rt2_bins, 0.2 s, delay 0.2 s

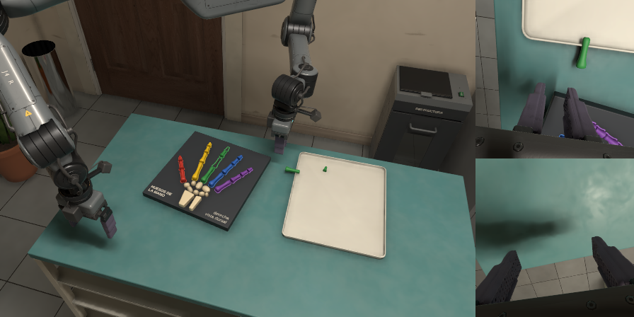R 301 -523 94, 0 0 -100, 70 72 0, 94. L 237 50 73, -1 0 -100, 72 -70 0, 27. Base. Camera 948 -439 892, -63 30 -72, 43 90 0

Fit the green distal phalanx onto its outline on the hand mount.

0 128 128 128 128 128 128 0 143 150 128 127 127 195 182 128 128 128
